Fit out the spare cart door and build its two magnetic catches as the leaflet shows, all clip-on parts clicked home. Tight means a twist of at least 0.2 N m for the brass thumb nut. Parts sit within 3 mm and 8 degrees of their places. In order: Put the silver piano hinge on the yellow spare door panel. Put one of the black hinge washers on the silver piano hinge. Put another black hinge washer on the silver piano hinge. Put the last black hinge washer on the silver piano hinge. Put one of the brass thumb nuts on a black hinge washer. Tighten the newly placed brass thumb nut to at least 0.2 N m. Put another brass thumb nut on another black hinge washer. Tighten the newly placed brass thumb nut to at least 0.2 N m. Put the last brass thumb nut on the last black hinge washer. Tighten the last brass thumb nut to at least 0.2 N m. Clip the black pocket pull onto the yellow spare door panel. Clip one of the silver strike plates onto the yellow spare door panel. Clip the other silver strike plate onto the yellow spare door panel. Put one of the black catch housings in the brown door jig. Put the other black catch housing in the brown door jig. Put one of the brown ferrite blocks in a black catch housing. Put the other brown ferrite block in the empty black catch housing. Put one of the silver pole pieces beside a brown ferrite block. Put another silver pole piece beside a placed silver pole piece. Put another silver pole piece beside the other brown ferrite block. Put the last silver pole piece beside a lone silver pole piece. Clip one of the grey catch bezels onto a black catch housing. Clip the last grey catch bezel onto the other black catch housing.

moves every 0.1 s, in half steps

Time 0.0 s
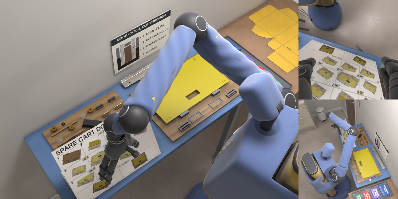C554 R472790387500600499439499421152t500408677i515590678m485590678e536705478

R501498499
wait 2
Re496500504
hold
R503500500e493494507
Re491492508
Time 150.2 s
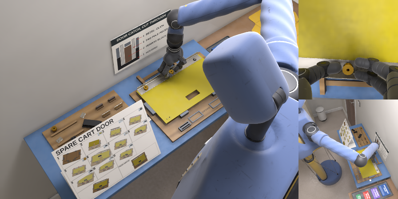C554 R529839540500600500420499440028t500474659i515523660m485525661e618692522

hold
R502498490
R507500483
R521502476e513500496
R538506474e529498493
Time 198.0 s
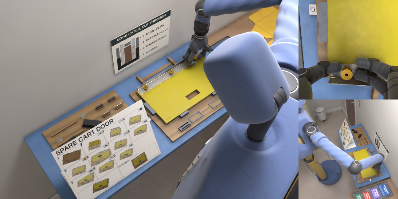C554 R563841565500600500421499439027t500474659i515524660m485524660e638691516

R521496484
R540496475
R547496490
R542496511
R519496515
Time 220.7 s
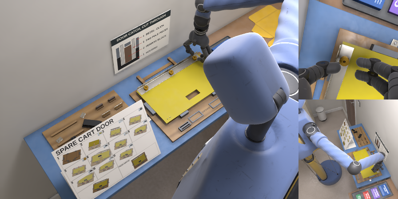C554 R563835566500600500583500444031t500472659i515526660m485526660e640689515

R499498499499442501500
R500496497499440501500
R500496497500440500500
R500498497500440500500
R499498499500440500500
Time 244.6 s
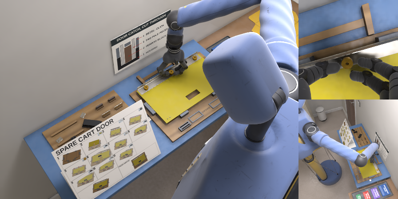C554 R529840540500600500595500530031t500470659i515529660m485518657e617693522

Rt500496501i500497499m500511503
Ri500497500
Rt500499500m500503501
Rt500500499
hold
R499496499
R499486499t500500501
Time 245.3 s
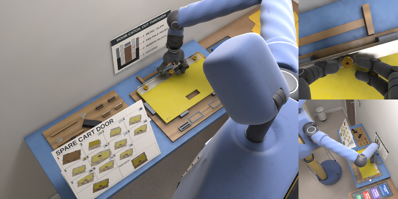C554 R529840540500600500595500531034t500469658i515526660m485526660e618693522

R496472496t500501501
R484464485500496500500t500502500
R467466473500490500500t500503500
R442478453500482500500
R420490435500474500500e427500515
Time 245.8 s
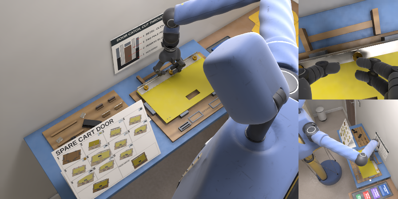C554 R521833534499600500593501538032t500472659i515526660m485526660e614691523

R412498429501472499500e409502515
R410498430500472500500e409502512
R421496436500476500500e420508507
R435496446500480500500e433512504
R457504461499486501500e450508502
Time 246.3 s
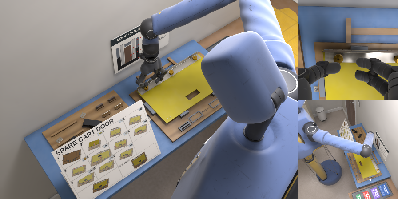C554 R500833518500600501582499557031t500472659i515526660m485526660e591692526

R477512478499492501500
R492506491500496500500
R499500496
hold
hold
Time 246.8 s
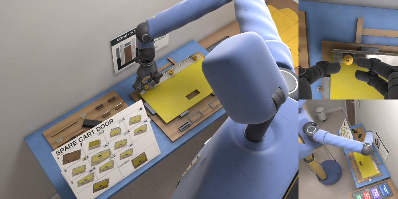C554 R495835514501600500578500562031t500472659i515526660m485526660e587693526

R500506497
R500516497
R502518496
R502514496
R502508496
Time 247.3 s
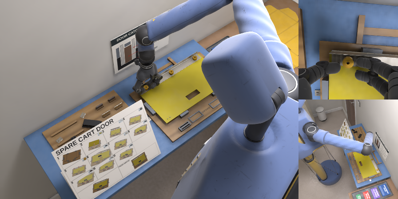C554 R495840514501600500578500562031t500472659i515526660m485526660e586695526

hold
hold
hold
Rt500505500i500495500m500495500
hold
Ri500495500
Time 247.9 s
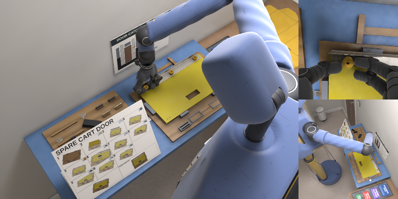C554 R495840514500600500578500562023t500476659i515522660m485522660e586695526

Rt500503500i500495500m500495500
Rt500503500i500495500m500495500
Rt500503500i500495500
Rt500499500i500499500m500495501
Rm500495500
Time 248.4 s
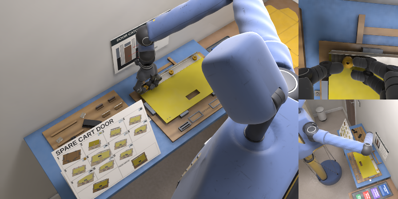C554 R496840514500600500578500562017t500478659i515518661m485516660e586695526

Ri500500499m500495500
Rm500495500
Rm500495500
Rm500495500
Rt500505498i500497499m500498499
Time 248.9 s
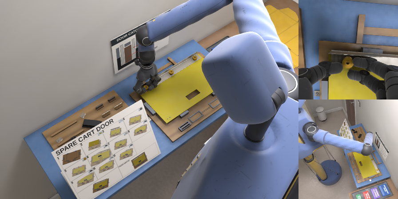C554 R496840514500600500578500562015t500477659i515519660m485509660e586695526

Rt500512494i500491496m500494495
Rt500518490i500486493m500490492
Rt500515491m500491494
R500498497500508500500t500517491i500484493m500493497
R500498497500520500500i500482492
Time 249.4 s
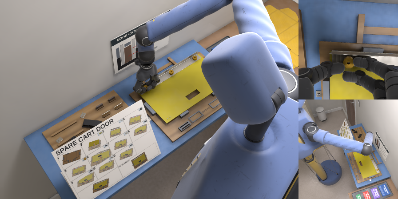C554 R495840513500600500581500559005t500481659i515520661m485498653e586695526

R500498497501528501500t500518490i500481491m500497500
R501498499501532501500t500519489i500479490m500497500
R501498499500534500500m500496499
R501500499500534500500
R501500499500526500500t500520487i500478488
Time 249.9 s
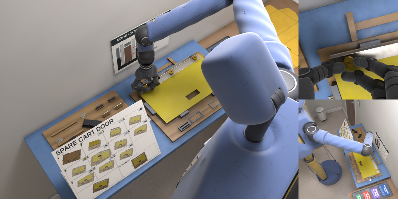C554 R494839513500600500594500533004t500482659i515520661m485496654e587697526

hold
R504500499500504500500
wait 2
Rt500510494i500488495m500499499
Rt500499500i500499500m500499500
Rt500498500i500501500m500502500
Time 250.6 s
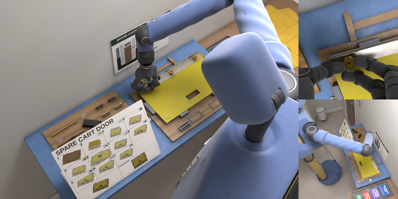C554 R495839513500600500595500531004t500481660i515519661m485496654e587697526

Rt500497500i500503500m500503500
Rt500497500i500505500m500505500
Rt500493500i500508500m500514503
Rt500488501i500510499m500520504
Rt500490500i500505499m500521505
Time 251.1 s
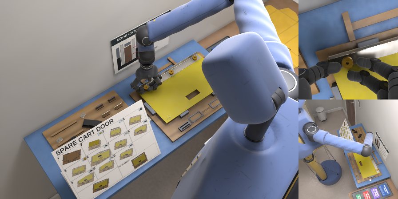C554 R495840513500600500595500530022t500473660i515527661m485508656e587698526

Rt500498499i500500499m500517503
Rt500503499i500497499m500510502
hold
Rm500502501
Rt500501500i500499500
R500496497
Rm500501500
hold
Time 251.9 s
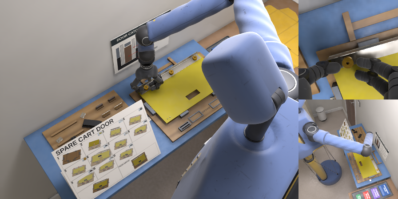C554 R495840513500600500595500530031t500472659i515526660m485525660e587698526

R500496497500498500500
R500496497500490500500
R501498499500482500500
R501498499500474500500e493490501
R503498497500468500500
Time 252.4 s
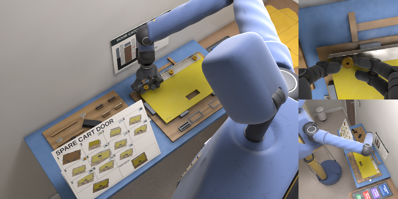C554 R495840514500600500591500542031t500472659i515526660m485526660e587696526

R500496497500466500500
R501496499500472500500
R501496499500480500500
R503496497500488500500
hold
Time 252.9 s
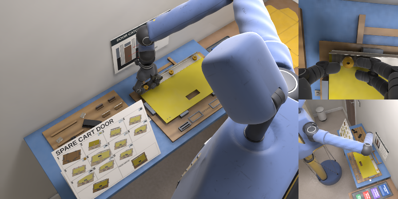C554 R495840514500600500578500562031t500472659i515526660m485526660e586695526

R500498497
hold
hold
Rt500505500i500495500m500495500
hold
Ri500495500m500495500
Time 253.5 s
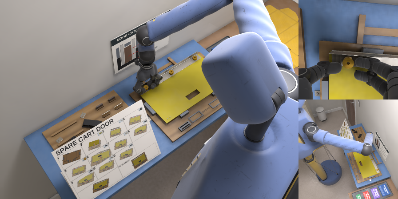C554 R495840514500600500578500562025t500476659i515523660m485523660e586695526

Rt500503500i500495500m500495500
Rt500503500i500495500m500495500
Rt500503500i500495500m500495500
Rt500500499i500501500m500495500
Rt500499499m500495500
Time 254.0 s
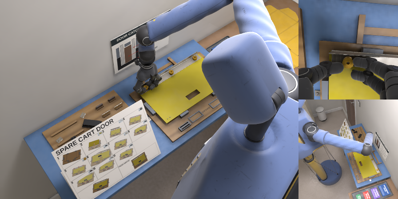C554 R495840514500600500578500562017t500478659i515519661m485516660e586695526

Rm500495500
Rt500499500m500495500
Rm500495500
Rm500495500
Rt500505499i500497499m500498499
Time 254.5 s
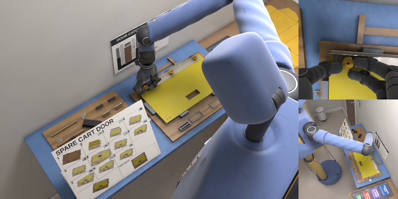C554 R495840514500600500578500562015t500477658i515521660m485509660e586695526

Rt500512495i500491496m500494496
Rt500518491i500486493m500490493
Rt500518489i500485492m500490493
R501498499500508500500t500519489i500482492m500491495
R501498499500520500500t500519488i500480491
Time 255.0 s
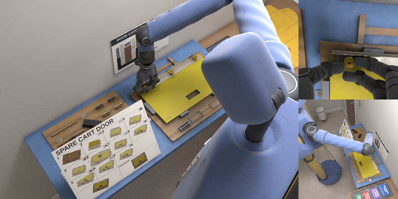C554 R495840513500600500580500560006t500481659i515521660m485498653e586695526

R501498499501530499500m500497500
R501498499501532499500t500520488i500479490m500497500
R501498499500532500500
R501500499501534501500
R501500499500526500500
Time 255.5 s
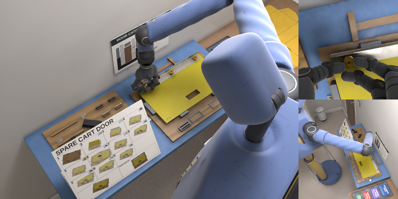C554 R495839513500600500592500539003t500482660i515520661m485496654e587697526

R503500500500514500500
hold
hold
Rt500515490i500484493
Rt500505497i500494498m500499499
Rt500499500i500501500m500501500
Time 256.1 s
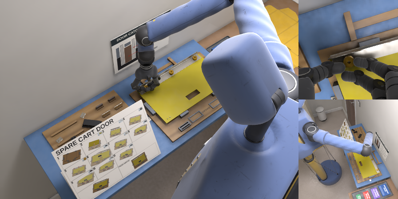C554 R494839513500600500595500531004t500482660i515520661m485496654e587697526

Rt500498500i500502500m500502500
Rt500497499i500504500m500504500
Rt500496500i500505501m500505501
Rt500489501i500512500m500523504
Rt500489500i500508500m500524505
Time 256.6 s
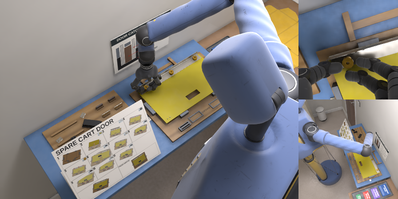C554 R495840513500600500595500530016t500476660i515526661m485504655e588698526

Rt500493499i500504499m500521504
Rt500500499i500497499
Rt500503499m500505501
Rt500503500i500496500
Ri500498500
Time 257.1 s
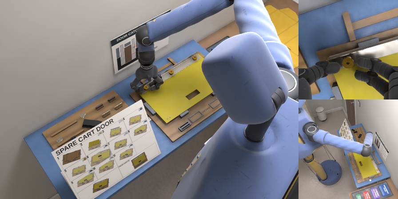C554 R495840513500600500595500530031t500472659i515526660m485525659e587698526

Rm500501501
hold
R500496497
R500496497500498500500
R500496497500494500500
R501498499500486500500
R501498499500478500500
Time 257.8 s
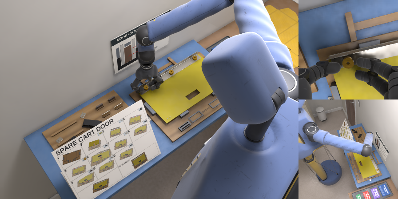C554 R495840514500600500593500537031t500472659i515526660m485526660e587697526

R501498499500470500500
R501498499500466500500e493490501
R503498500500468500500
R501496499501476499500
R501496499500484500500
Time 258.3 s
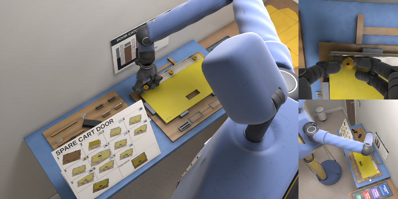C554 R495840514500600500579500561031t500472659i515526660m485526660e586695526

hold
hold
hold
Rt500505500i500495500m500495500
hold
Ri500495500m500495500
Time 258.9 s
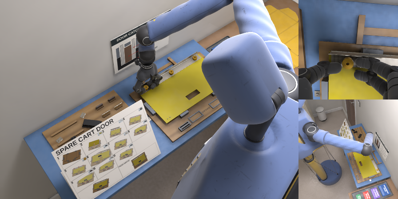C554 R495840514500600500578500562025t500476659i515523660m485523660e586695526

Rt500503500i500495500m500495500
Rt500503500i500495500m500495500
Ri500495500m500495500
Rt500498500i500499500m500495500
Rm500495500
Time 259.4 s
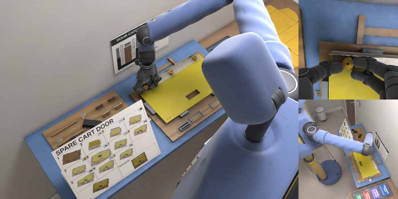C554 R495840514500600500578500562017t500478659i515519661m485516660e586695526

Rm500495500
Rm500495500
Rm500495500
Rt500503500m500500499
Rt500510496i500494497m500496497
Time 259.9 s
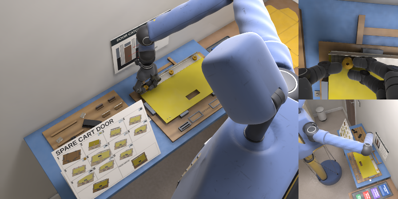C554 R495840514500600500578500562016t500476659i515518660m485509660e586695526

Rt500516492i500488494m500491494
Rt500515491m500490494
Rt500515492i500486494m500493497
R501498499501506499500t500516491i500484493m500496499
R500498497501520499500t500517490i500482492m500496499
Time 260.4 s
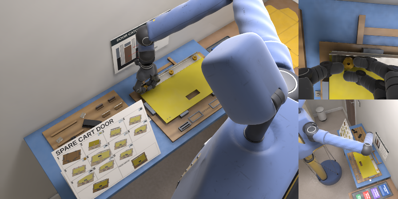C554 R495840514500600500579500562008t500479659i515519661m485500654e586695526

R500498497500530500500t500519488i500481490m500496498
R501498499500532500500t500518488
R501498499500532500500t500520488i500477489m500496499
R501498499500534500500
R503498497500528500500
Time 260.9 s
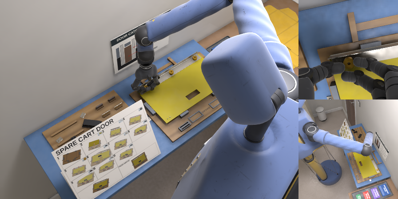C554 R494840513500600500592500539004t500481659i515520661m485496653e586697526

R504500499
hold
hold
Rt500510494i500488495m500499499
Rt500500499i500499500m500499500
Rt500498500i500501500m500502500
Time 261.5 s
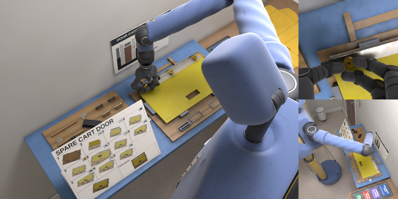C554 R494840513500600500595500531004t500481659i515519661m485496654e587697526

Rt500497500i500503500m500503500
Rt500497500i500505500m500505500
Rt500493500i500508499m500514502
Rt500489499i500510499m500520503
Rt500490500i500505499m500521505
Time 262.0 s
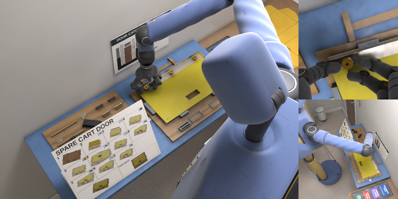C554 R495840514500600500595500530027t500471659i515528661m485512656e587698526

Rt500498499i500500499m500517504
Rt500503500i500497500m500511503
hold
hold
Rt500501500
Rt500501500
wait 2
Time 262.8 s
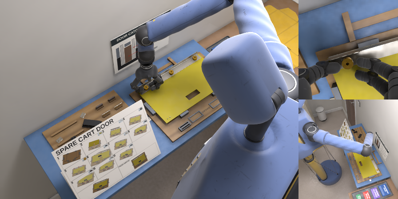C554 R495840514500600500595500530031t500472659i515526660m485526660e587698526

R500482497
R503470500
R518464511500498500500
R540468526500494500500e545478500
R567478547500490500500e570480497
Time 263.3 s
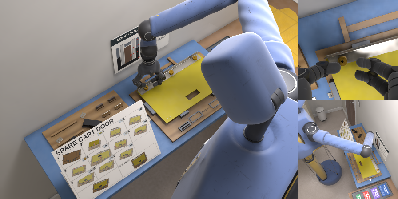C554 R499834517500600500595500532031t500472659i515526660m485526660e593694526

R585492561500486500500e583488493
R593498567500486500500e587496489
R594496569500486500500e580494487
R594496569500486500500e576492486
R594496569501486499500e572494484
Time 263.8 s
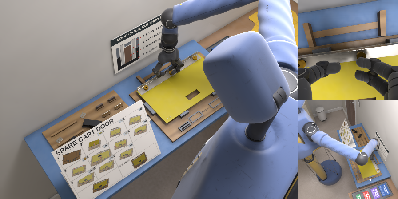C554 R522833534500600499590501544031t500473659i515526660m485526660e617690523

R593496567501486499500
R593496567500486500500
R594498569500486500500
R594498569501486499500
R586498563501488499500
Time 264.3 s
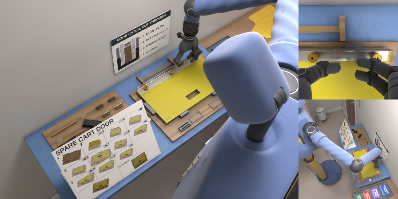C554 R551833556500600500582500557031t500473659i515526660m485526660e635690517

R572498551501490499500e526494490
R549504534501492499500e513500494
R526508520e501506499
R512506505500498500500e496506501
Re496502501
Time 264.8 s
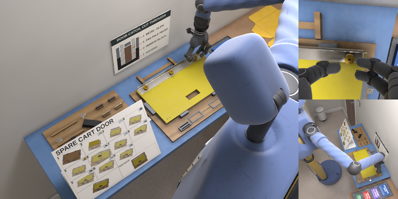C554 R562835566500600500579500562031t500473659i515526660m485526660e640690515

hold
hold
R501506499
R501514501501500499500
R501518501
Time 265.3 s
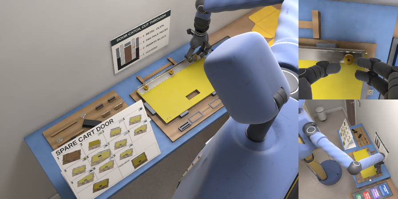C554 R563837566500600500578500562031t500473659i515526660m485526660e639690515

R501514501
R500506500
R500500497
hold
hold
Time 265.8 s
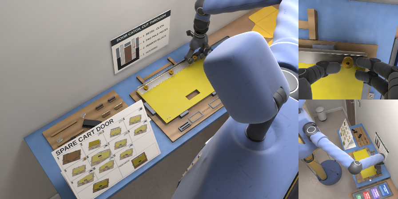C554 R563840566500600500578500562031t500473659i515526660m485526660e638691516

Rt500504500i500495500m500496500
Rt500505500
Ri500495500m500495500
Rt500503500i500495500m500495500
Rt500503500i500495500m500496500
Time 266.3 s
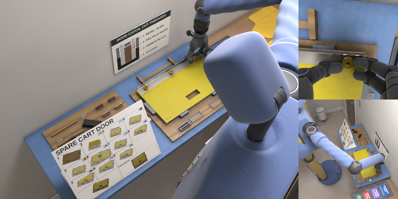C554 R563840566500600500578500562021t500477659i515521660m485521660e638691516

Ri500495500m500495501
Rt500498500i500500499m500495501
Rm500495500
Rm500494500
R500496497m500494500
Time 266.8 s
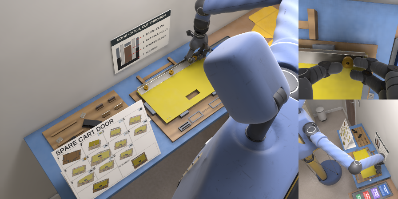C554 R563840566500600500578500562018t500476659i515520660m485514660e638691516

Rm500495500
Rt500502500m500498500
Rt500509497i500494498m500495497
Rt500516492i500488495m500490494
Rt500518490i500485493m500487492
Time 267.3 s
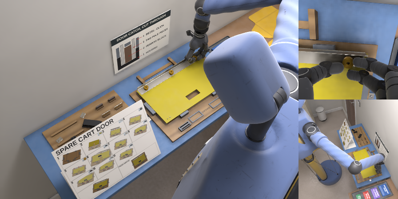C554 R563840566500600500578500562011t500479659i515519660m485506658e638691516

Rt500518490
R501496499500502500500t500519489i500482492m500493497
R501498499500514500500t500520488i500481491
R501498499500526500500i500479490m500497499
R501498499500532500500t500520487m500497499
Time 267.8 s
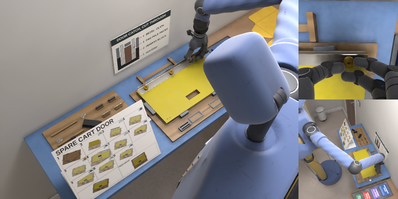C554 R562839566500600500584500554004t500481659i515520660m485496653e638691516

R501498499501534499500
R500500500501534499500
R500500500500530500500
R503500500500520500500
hold
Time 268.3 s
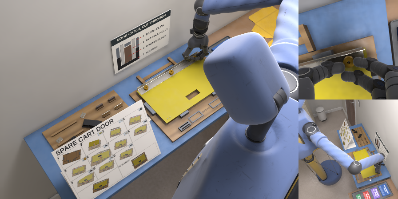C554 R562839566500600500595500531004t500482660i515520661m485496654e638692516

hold
Rt500515491i500484493
Rt500505497i500494498m500499500
Rt500499500i500501500m500501500
Rt500498500i500502500m500502500
Rt500497500i500504500m500504500
Rt500496500i500506500m500505500
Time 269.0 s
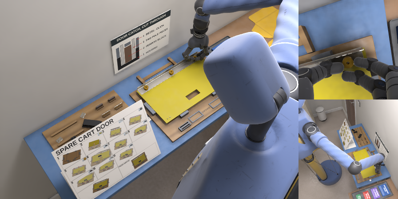C554 R562840566500600500595500530007t500479659i515521660m485497654e638692516

Rt500489500i500512500m500523504
Rt500483500i500514502m500529505
Rt500487500i500508500m500525505
Rt500496500i500501499m500515502
Ri500497498m500507501
